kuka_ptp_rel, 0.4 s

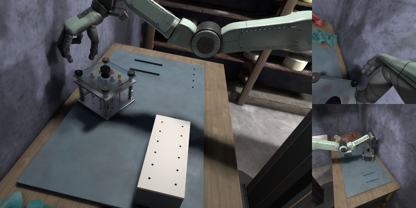R joints 6 63 51 30 -81 -41, 886 41 1101, 9 7 -99, 76 64 11, 57, tips 19 17 149, 30 92 150, 8 93 150, -14 48 80. Torso joints 646. Base. Camera 547 664 1493, 5 -75 -66, -98 -17 12

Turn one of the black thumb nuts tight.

PTP_REL {A1 -0.93, A2 8.31, A3 -18.54, A4 3.02, A5 2.69, A6 -12.01}
GRIP(43.9)
SET_thumb({thumb_x 0.0, thumb_y 3.0, thumb_z -0.5})
SET_index({index_x 0.0, index_y -2.0, index_z 0.1})
SET_middle({middle_x 0.0, middle_y -3.1, middle_z 0.0})
